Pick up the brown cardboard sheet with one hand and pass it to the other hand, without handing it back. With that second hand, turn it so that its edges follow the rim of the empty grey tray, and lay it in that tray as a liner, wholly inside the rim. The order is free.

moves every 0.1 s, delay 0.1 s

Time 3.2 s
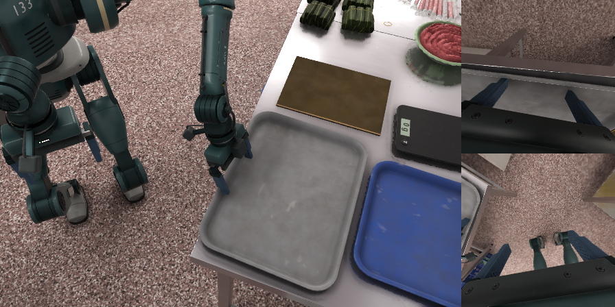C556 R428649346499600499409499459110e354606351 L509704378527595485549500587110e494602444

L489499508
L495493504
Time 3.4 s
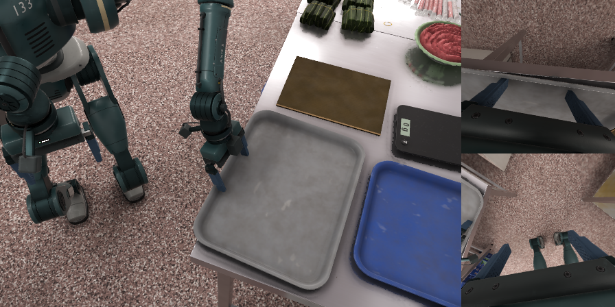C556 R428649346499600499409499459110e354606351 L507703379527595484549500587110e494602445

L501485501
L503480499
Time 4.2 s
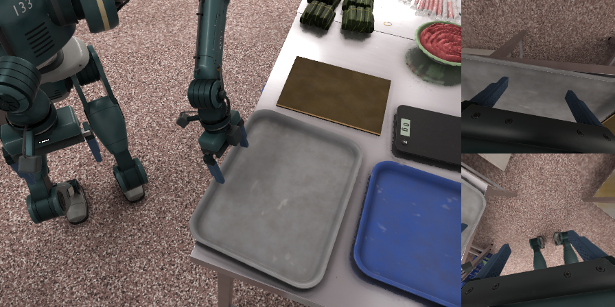C556 R428649346499600499409499459110e354606351 L507695380527595485549500587110e494599449

L519499519504507497460
L529499529507511496460
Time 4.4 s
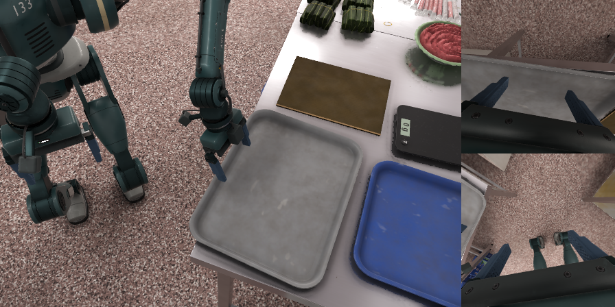C556 R428649346500600499409499459110e354606351 L509695382528595486552497585105e494599450

L535499533508513494460
L538499536508514494460
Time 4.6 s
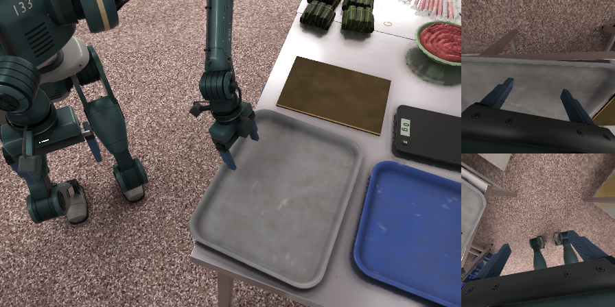C556 R428649346500600499409499459110e354606351 L516695389530595488559491580087e495599456

L538499538509514494463e503505530
L537498538509515494500e501504529
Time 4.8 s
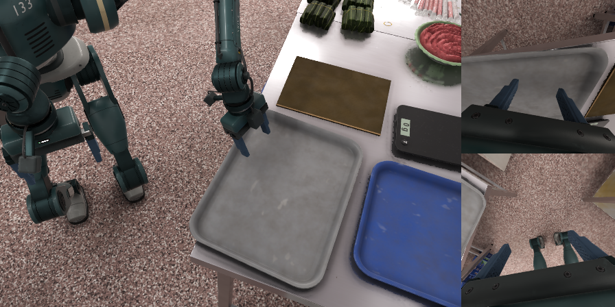C556 R428649346500600499409499459110e354606351 L524695397533594490567485573069e497601463

L537498538509515493500e500504528
L537498539509514493500e499504528
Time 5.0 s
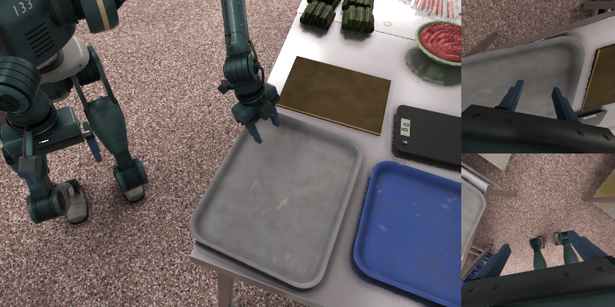C556 R428649346500600499409499459110e354606351 L532694405536593492573477564051e497602469

L537497540509514494500e497502525
L536497540509515494500
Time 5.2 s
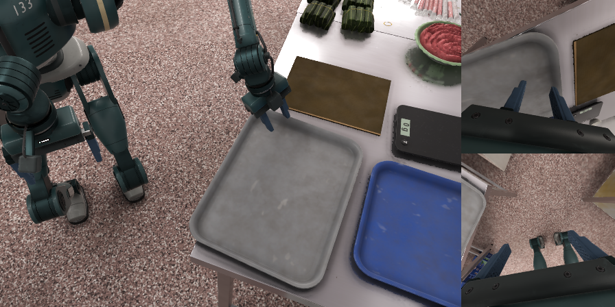C556 R428649346500600499409499459110e354606351 L539694413540592494578470555045e497603475

L536497540509515494500
L535498540510515493500
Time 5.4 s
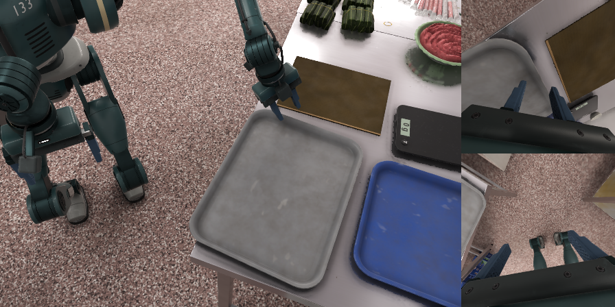C556 R428649346500600499409499459110e354606351 L547693422543590495582463543045e496603480

L534498540510514493500e494493510
L534499541509514493500e494492508
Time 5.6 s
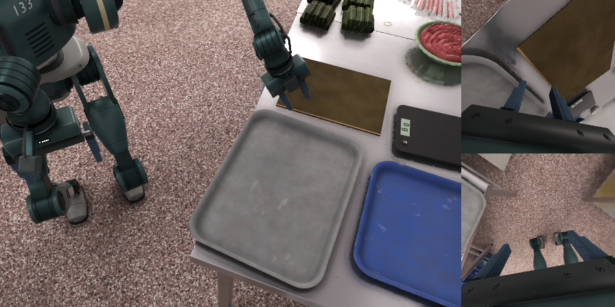C556 R428649346499600499409499459110e354606351 L554693430547588497584457531045e494603484

L532499541509514494500
L531501541509514494500
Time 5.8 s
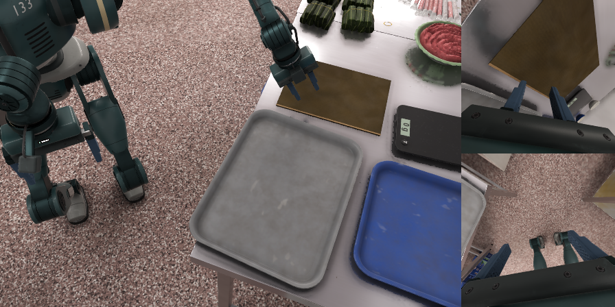C556 R428649346500600499409499459110e354606351 L561692439551586497585451520045e493601486

L530502539509514494500
L524508532507511495500
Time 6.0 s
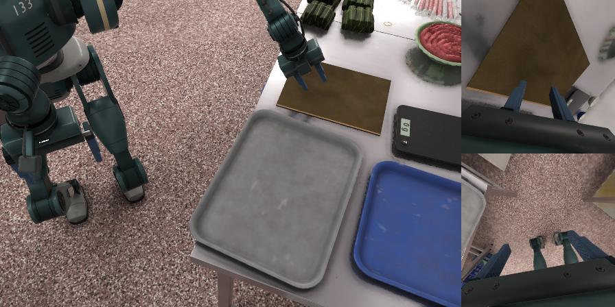C556 R428649346500600499409499459110e354606351 L568692448554584497584446508045e492601488

L517515522505508496500
L509521511503504498500
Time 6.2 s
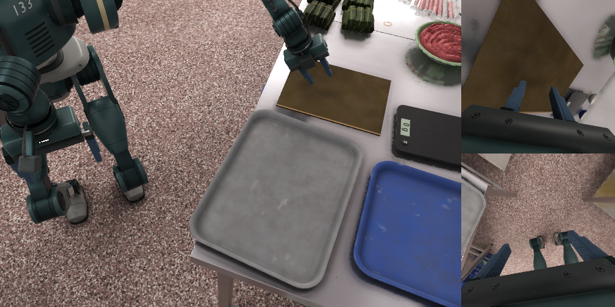C556 R428649346500600499409499459110e354606351 L572694454556583497583444499045e492602489

L504522504
L501518501
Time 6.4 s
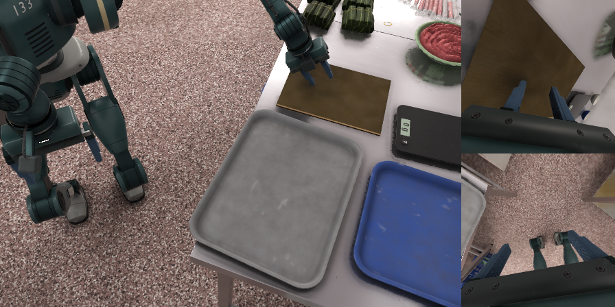C556 R428649346500600499409499459110e354606351 L574700456557582497582443496045e494607490

L500512500
L499512501
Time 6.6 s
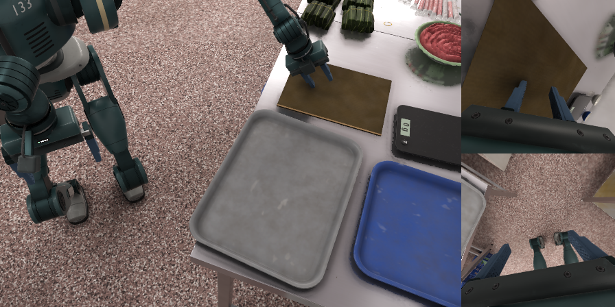C556 R427649346500600499409500459110e354606351 L574700456558581497581442496044e495608490

hold
L499512501
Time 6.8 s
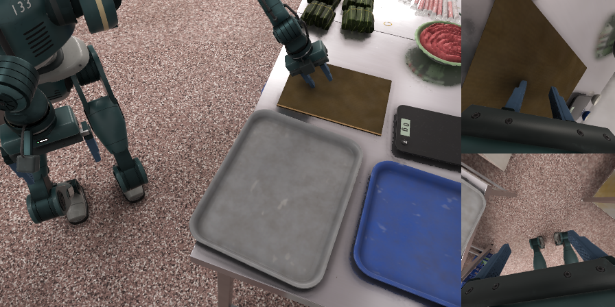C556 R427649346500600499409500459110e354606351 L574700456558581497581442496043e495608490

hold
L498512501
L491512504
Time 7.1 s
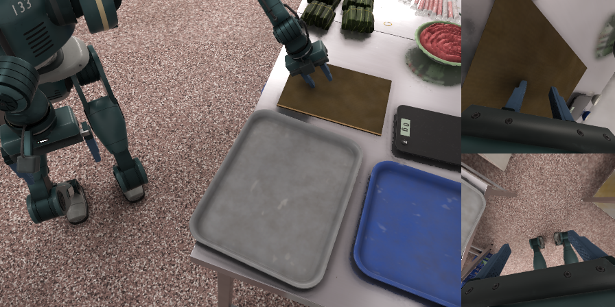C556 R427649346500600499409500459110e354606351 L574700456558581497581442496043e495608490

L482512507
L473512512
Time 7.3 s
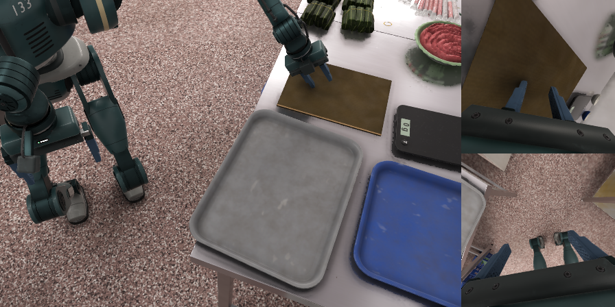C556 R428649346500600499409499459110e354606351 L573700456558581496581442496042e494607490

L470512512500500501500
L467512513
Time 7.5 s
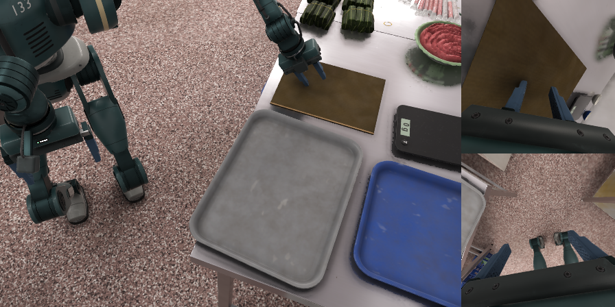C556 R427649346500600499409500459110e354606351 L568700458558581497581442496043e493603490

L465512513
L465512513
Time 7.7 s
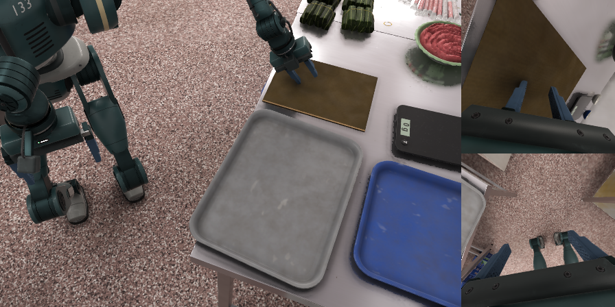C556 R428649346500600499409499459110e354606351 L562700461559581496581441496042e490600493

L468511512
L476508509
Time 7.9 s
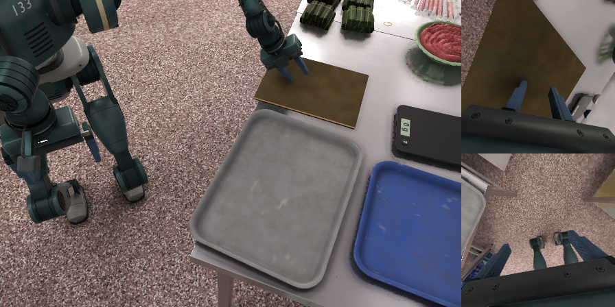C556 R428649346500600499409499459110e354606351 L554701464559581496581441496042e486598497

L484503506501500502500
L490493503501500501500
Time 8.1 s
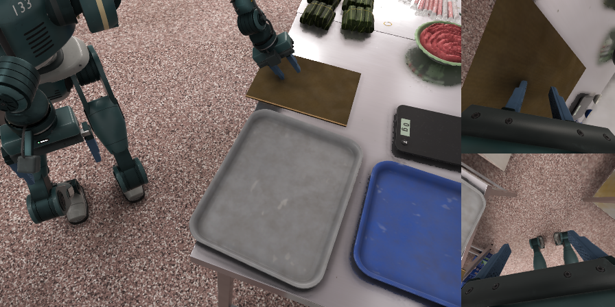C556 R428649346500600499409499459110e354606351 L551700465558581496581441496043e485597498

L492483501500501498500
L489480499499504493500
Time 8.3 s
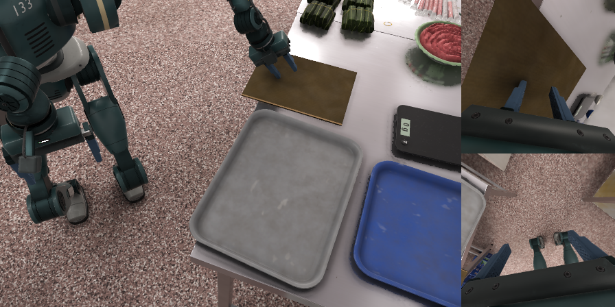C556 R428649346499600499409499459110e354606351 L548700466558582497582442495045e484595498

L483486497498507489500
L480491495497509486500
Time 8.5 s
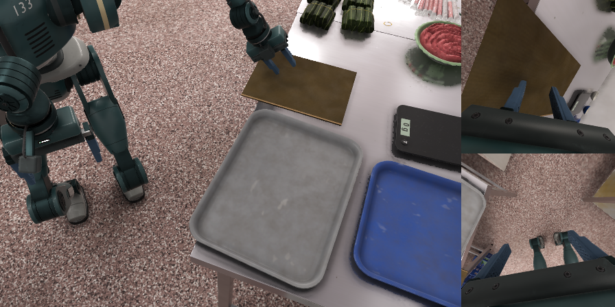C556 R428649346499600499409499459110e354606351 L546695466561579495579439494045e480593501

L477492494496510484500
L475493494496510483500
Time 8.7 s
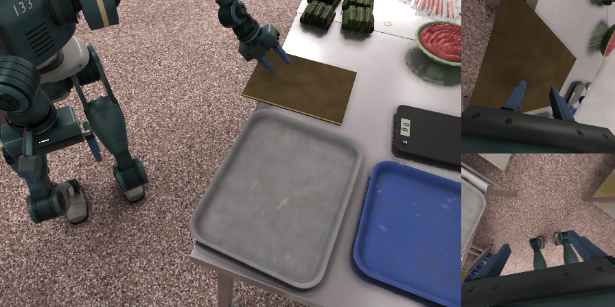C556 R428649346499600499409499459110e354606351 L542693465568573490572431490045e476596509

L475494494496510483500
L476497494496510484500
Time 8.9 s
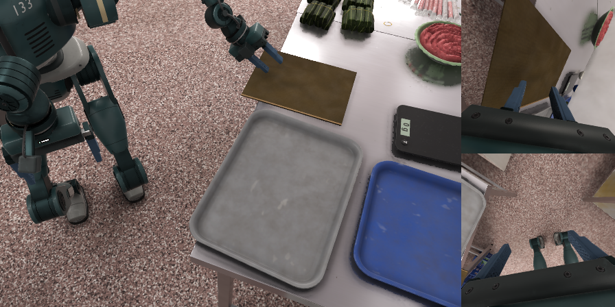C556 R428649346499600499409499459110e354606351 L536692464575563482562423487045e473600516

L477499495495510484500
L477503495494511485500
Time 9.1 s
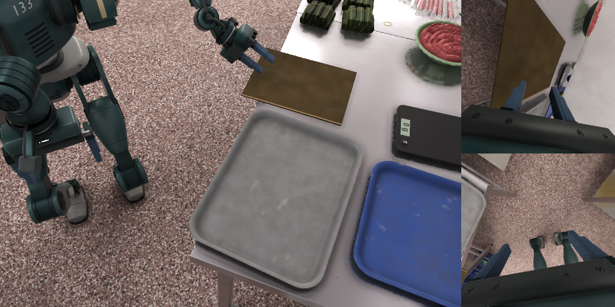C556 R428649346499600499409499459110e354606351 L531691462581554475552416485045e470605521

L478507494493512486500e496526513
L478509494493512486500e500527509
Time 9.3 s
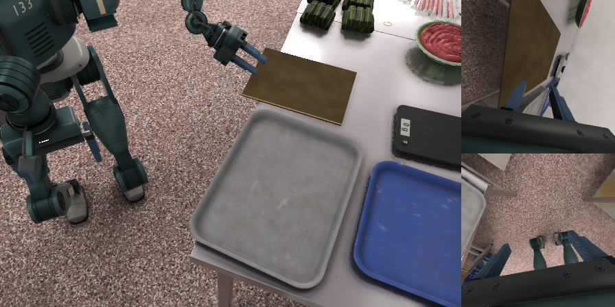C556 R428649346499600499409499459110e354606351 L526692461584543467541410486045e468609524

L478509495492512486500
L476509495492512486500e514523496
